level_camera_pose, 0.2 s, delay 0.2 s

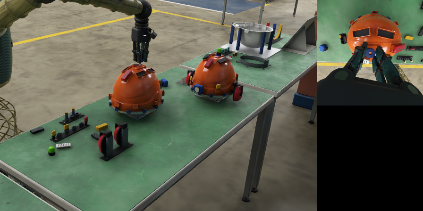R -55 597 1766, 0 100 0, -78 0 -62, 24. Base. Camera 875, 2 43 90, 100 -5 0
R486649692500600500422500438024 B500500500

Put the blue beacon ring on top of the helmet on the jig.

R486653691501600500422501438000
